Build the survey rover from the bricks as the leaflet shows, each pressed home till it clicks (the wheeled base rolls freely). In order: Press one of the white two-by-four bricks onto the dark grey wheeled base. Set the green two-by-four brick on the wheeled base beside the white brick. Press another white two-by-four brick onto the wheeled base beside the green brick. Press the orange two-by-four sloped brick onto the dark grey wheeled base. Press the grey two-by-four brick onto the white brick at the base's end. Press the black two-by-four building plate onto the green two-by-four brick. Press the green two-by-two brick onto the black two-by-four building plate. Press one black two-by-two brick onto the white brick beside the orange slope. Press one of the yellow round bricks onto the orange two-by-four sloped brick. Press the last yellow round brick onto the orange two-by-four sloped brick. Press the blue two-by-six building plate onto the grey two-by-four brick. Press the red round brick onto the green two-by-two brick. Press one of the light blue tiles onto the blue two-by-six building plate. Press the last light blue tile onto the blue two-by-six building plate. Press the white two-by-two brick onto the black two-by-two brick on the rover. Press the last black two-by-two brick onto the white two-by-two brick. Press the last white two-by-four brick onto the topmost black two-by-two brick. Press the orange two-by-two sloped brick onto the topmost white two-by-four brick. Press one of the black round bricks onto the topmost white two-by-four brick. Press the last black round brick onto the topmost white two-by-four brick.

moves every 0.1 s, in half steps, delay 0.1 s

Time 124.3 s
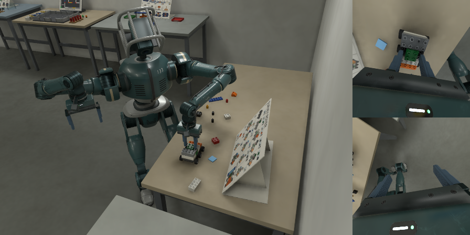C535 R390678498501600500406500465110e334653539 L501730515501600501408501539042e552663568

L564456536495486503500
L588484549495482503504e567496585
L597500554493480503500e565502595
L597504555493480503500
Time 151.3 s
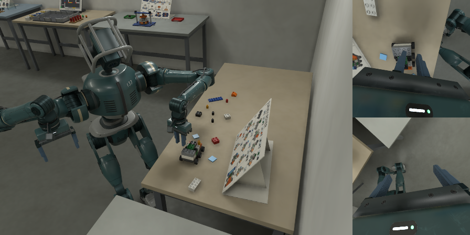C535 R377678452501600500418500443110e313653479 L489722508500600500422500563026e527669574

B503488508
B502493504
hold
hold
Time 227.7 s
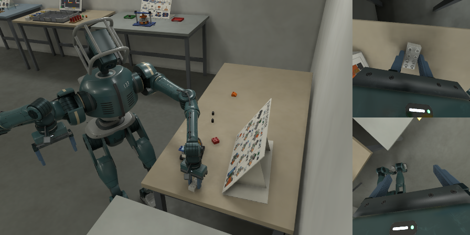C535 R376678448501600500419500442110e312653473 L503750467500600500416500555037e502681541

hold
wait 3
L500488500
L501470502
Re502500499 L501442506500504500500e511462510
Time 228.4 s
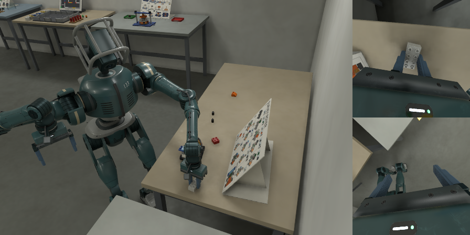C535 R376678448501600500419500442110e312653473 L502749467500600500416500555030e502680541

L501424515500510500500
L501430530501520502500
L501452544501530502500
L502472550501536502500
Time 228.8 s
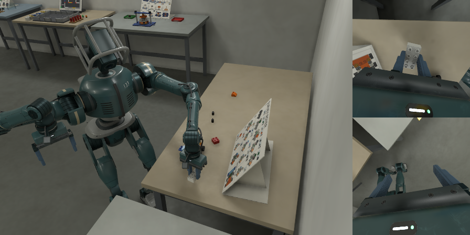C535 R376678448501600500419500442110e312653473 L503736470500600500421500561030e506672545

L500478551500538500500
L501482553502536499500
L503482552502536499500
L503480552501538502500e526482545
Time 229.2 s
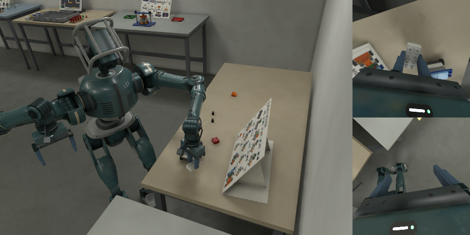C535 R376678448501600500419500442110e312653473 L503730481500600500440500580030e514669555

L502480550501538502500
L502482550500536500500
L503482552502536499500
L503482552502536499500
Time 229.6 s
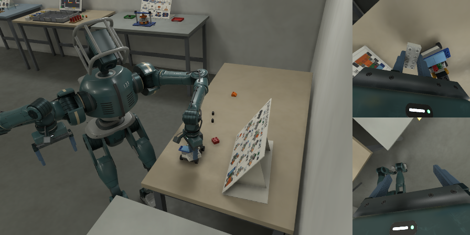C535 R376678448501600500419501442110e312653473 L503726492500600500464500593030e519666565

L502480550500536500500
L502480550501536502500
L503480552501538502500
L503482552500538500500
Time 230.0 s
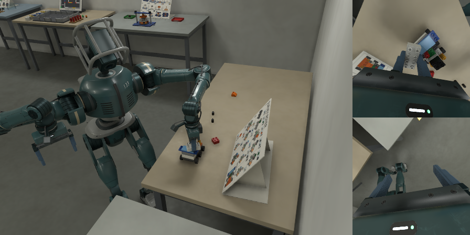C535 R376678448501600500419500442110e312653473 L504722503500600500490500599030e523665576

L503482552500536500500e509490547
L502480550502536499500
L502482550503536501500
L501492548501534502500
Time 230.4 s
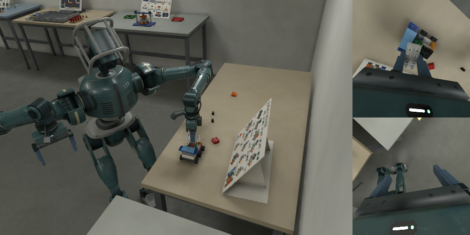C535 R376678448501600500419500442110e312653473 L505718514500600499518500598030e525663586

L502502546500532500500
L501514530500522500500
L501522515500510500500
L500518504
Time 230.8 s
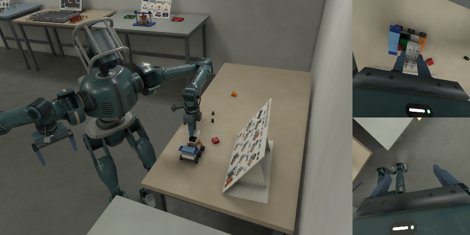C535 R376678448501600500419500442110e312653473 L505718523500600499539500592030e527665595

L501508502500502500500
hold
hold
L500502500
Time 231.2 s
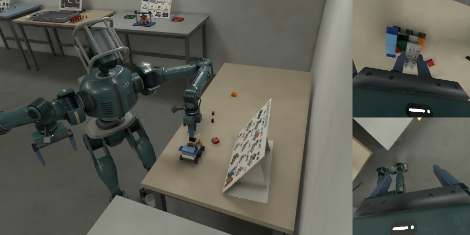C535 R376678448501600500419500442110e312653473 L505720523500600500541500591030e527666596

L499504503
L499504503
L501504502
L500504500
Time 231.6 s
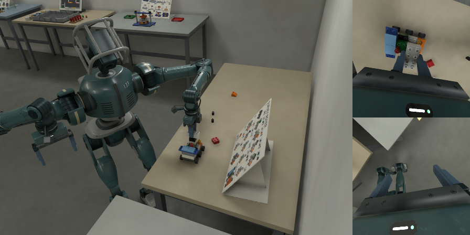C535 R376678448501600500419500442110e312653473 L505721524500600499541500591030e527666596

L500504500
L500504500
L500506500
hold
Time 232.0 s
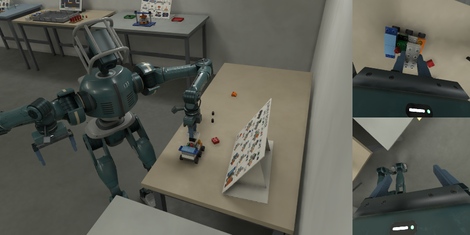C535 R376678448501600500419500442110e312653473 L505721524500600499541501591030e527667596

hold
L500504500
L500500500
L500498500
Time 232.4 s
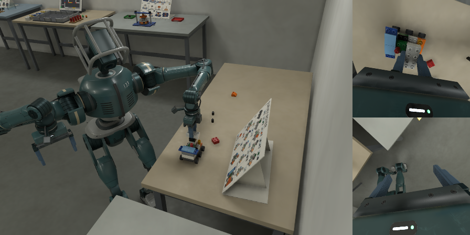C535 R376678448501600500419500442110e312653473 L505721524500600499541501591030e527667596

L500496500
L500494500
hold
hold
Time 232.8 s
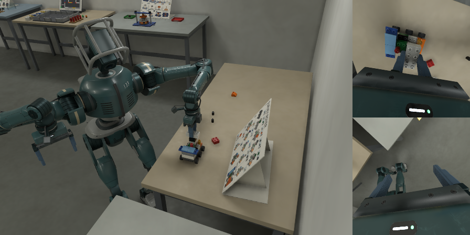C535 R376678448501600500419500442110e312653473 L505721524500600500541500591030e527666596

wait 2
L499500498
hold
L499502498
L500504500
L500504500
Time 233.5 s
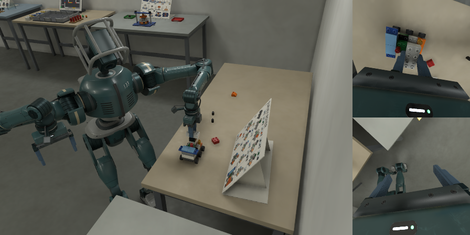C535 R376678448501600500419500442110e312653473 L505721523500600500541500591030e527666595

L500504500
L500506500
hold
hold
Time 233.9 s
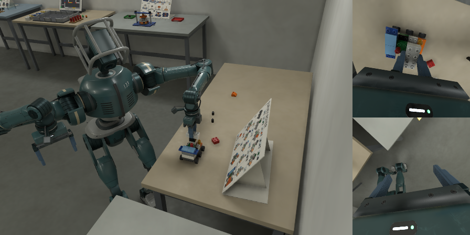C535 R376678448501600500419500442110e312653473 L505722523500600500540500591030e527667595

L500500500
L500498500
L500496500
L500494500
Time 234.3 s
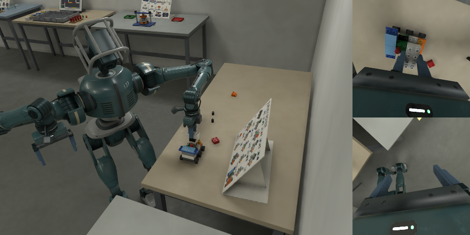C535 R376678448501600500419500442110e312653473 L505722523500600500541500591030e527667595

hold
hold
hold
hold
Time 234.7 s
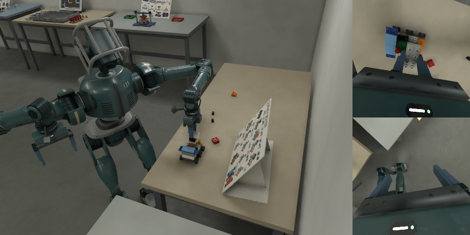C535 R376678448501600500419500442110e312653473 L505721523500600500541500591030e527667595

hold
L500502500
L500504500
L500506500
L500506500
hold
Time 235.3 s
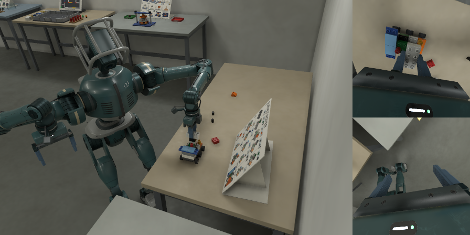C535 R376678448501600500419500442110e312653473 L505722523500600499541501591030e527667595

hold
L501508502
L501514502
L501522502
L501526502
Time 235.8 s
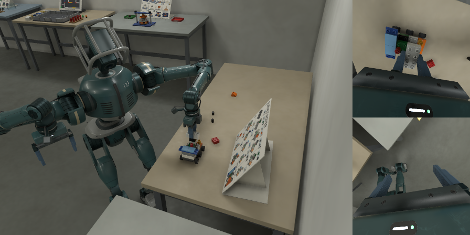C535 R376678448501600500419500442110e312653473 L505722523500600499541501591030e527667596

L501522502
hold
L501516502
L501510502
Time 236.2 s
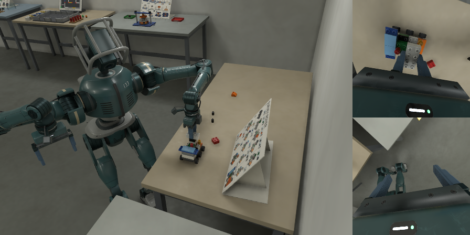C535 R376678448501600500419501442110e312653473 L505723523500600499541501591030e527667595

L501506502
L501502502
hold
hold
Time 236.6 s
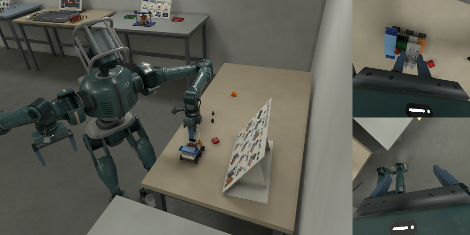C535 R376678448501600500419500442110e312653473 L505723523500600499541501591030e527668596

L500502500500500500512
Le499494498
hold
hold
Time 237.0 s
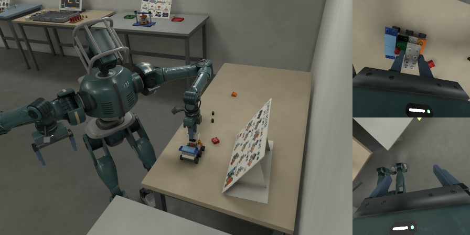C535 R376678448501600500419500442110e312653473 L505723524500600499541501591041e527667596

hold
L500486500
L500468500500498500500
L502444504500494500500
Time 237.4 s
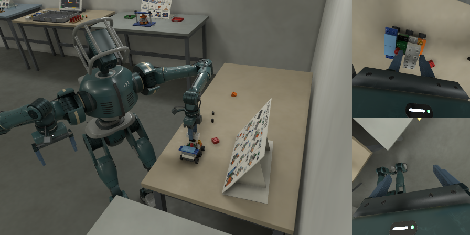C535 R376678448501600500419500442110e312653473 L505722523500600499541501591042e527666596

L504428509500488500500
L509442518501476502500
L514470524501466502504
L518494529500462500500e498494532
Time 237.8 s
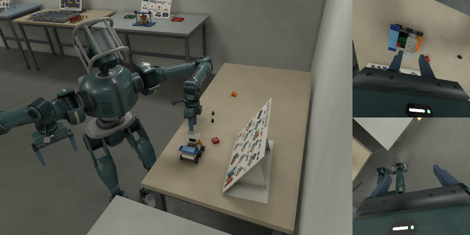C535 R376678448501600500419500442110e312653473 L506709525500600499532501595042e526663598

L516502530500462500500
L515506531500462500500
L516508530503460501500
L516508530503460501500
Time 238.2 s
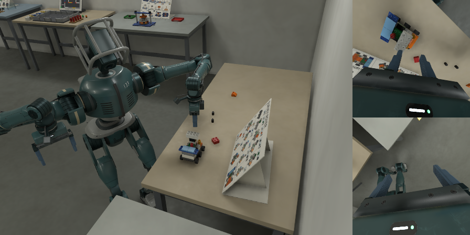C535 R376678448501600500419500442110e312653473 L509709532500600499504501600046e526663605

L516508530500460500500
L516508530500462500500
L516508530500462500500
L516508530500462500500
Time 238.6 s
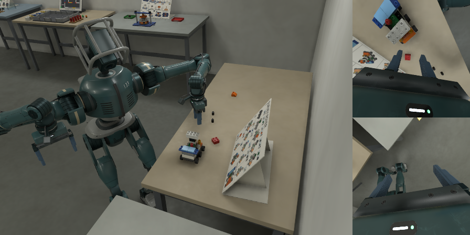C535 R376678448501600500419500442110e312653473 L513710538500600499475501597046e526665612

L516506530500462500500
L516506530500460500500
L516506530500460500500
L516508530500462500500
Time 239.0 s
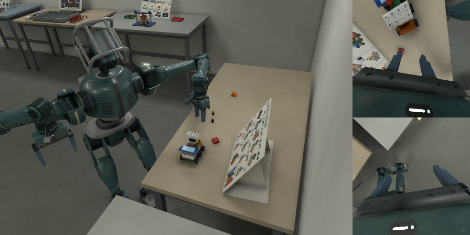C535 R376678448501600500419500442110e312653473 L516712544500600499449501586046e524668619

L516508530500462500500
L516508530501462502500
L516506530501460502500
L516506528500460500500
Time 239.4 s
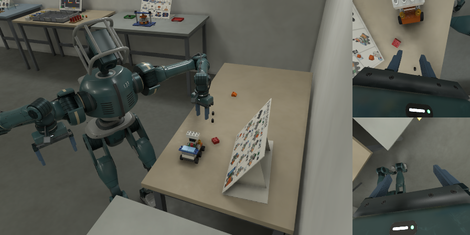C535 R376678448501600500419500442110e312653473 L520714551500600499427501568046e522670625

L516506528500462500500
L516508530500462500500
L516508530502462499500
L516508530502462499500
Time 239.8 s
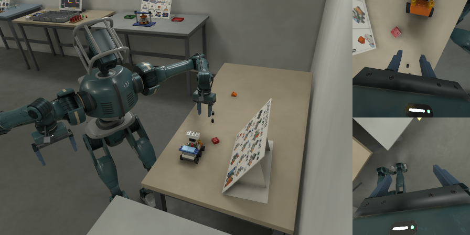C535 R376678448501600500419500442110e312653473 L523715557500600499410501544046e520673631

L516508530500460500500
L516508530500460500500
L516506530500462500500
L516506530500462500500
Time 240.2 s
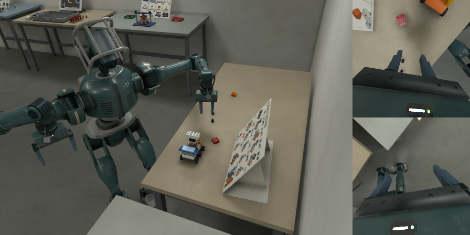C535 R376678448501600500419500442110e312653473 L526716562500600499402501520046e517675637

L516506530500462500500
L516508528500462500500
L516508528500462500500
L516508530500460500500
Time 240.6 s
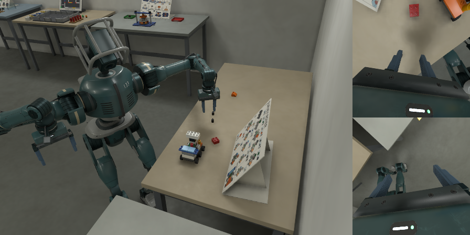C535 R376678448501600500419500442110e312653473 L530718569501600500401501488046e514677642

L516506530500460500500
Re500500500 L516506530500462500500e486516518
L518508529500462500500
L518508529500460500500
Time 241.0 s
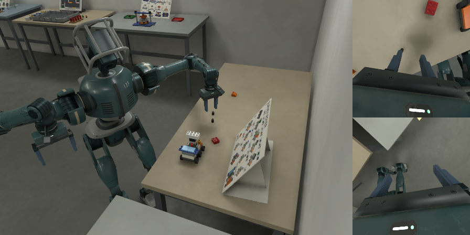C535 R376678448501600500419500442110e312653473 L533719576501600500408501460046e511679646

L516508530501460502500
L515506531501462502500
L516506530500462500500
L516508530500462500500
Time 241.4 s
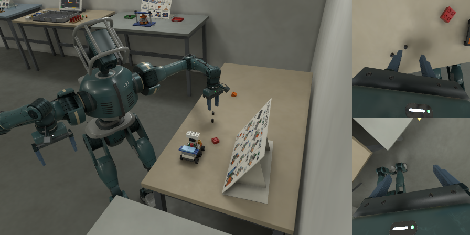C535 R376678448501600500419500442110e312653473 L537721582500600500423500436046e508681650

L516508530500460500500
L516506530500460500500
L516506530500462500500
L516508530500462500500e487512511
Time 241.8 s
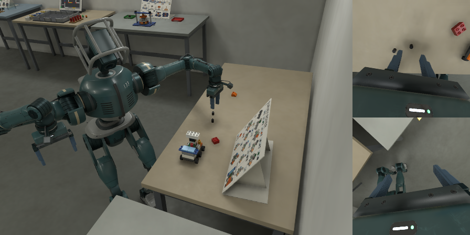C535 R376678448501600500419500442110e312653473 L540722588500600500445500416046e505682653

L516508530500462500500
L516506530500462500500
L516506528500462500500
L518508529500460500500
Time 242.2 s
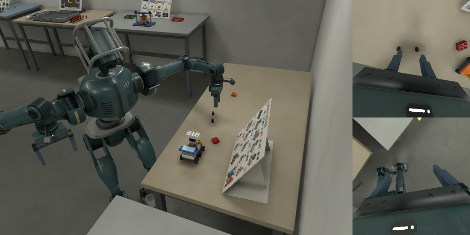C535 R376678448501600500419500442110e312653473 L544724595500600500470500404046e502684656

L518508529502460499500
L516506530502462499500
L515506531500462500500e490510507
L515508531500460500500e490510507
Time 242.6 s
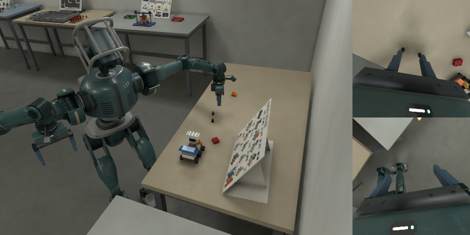C535 R376678448501600500419500442110e312653473 L547725601500600500499500400046e500684657

L516508530500460500500e490508507
L518506529500462500500
L516506530500462500500
L516508528500462500500
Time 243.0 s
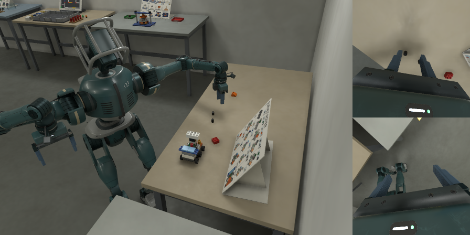C535 R376678448501600500419500442110e312653473 L550727606500600500525500403046e498686659

L516508528500462500500
L516508530500462500500
L516506530500460500500
L516506530500460500500e495510503
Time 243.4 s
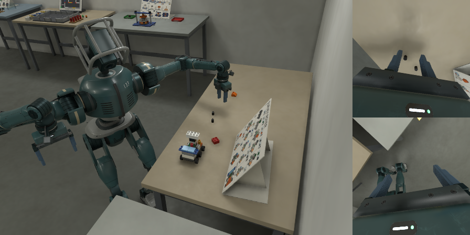C535 R376678448501600500419500442110e312653473 L554729613500600500554500416046e496686660

L516506530500462500500
L516508530500462500500
L516508530500462500500
L516508530500462500500
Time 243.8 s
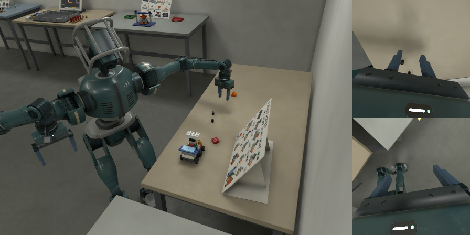C535 R376678448501600500419500442110e312653473 L557730620500600500576500435046e496687660

L516506530502460499500
L516506530502460499500
L516506530500462500500
L516508530500462500500e501508497
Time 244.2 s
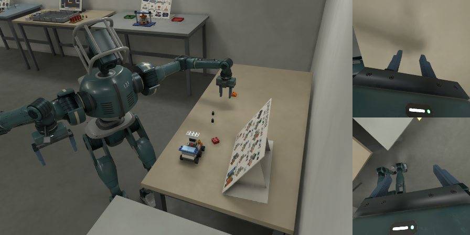C535 R376678448501600500419500442110e312653473 L561731626500600500591500459046e495687661

L516508530500462500500
L516508528500462500500
L516508530500460500500
L516506530500460500500
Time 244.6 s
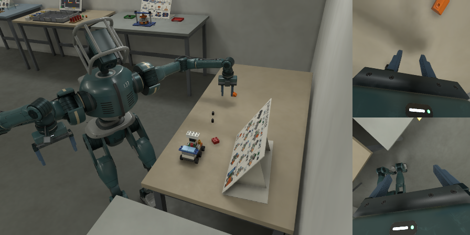C535 R376678448501600500419500442110e312653473 L564733632499600500599501486046e495688660

L516506530502462499500
L516506530502462499500
L516506528500464500500
L509504518500476500500
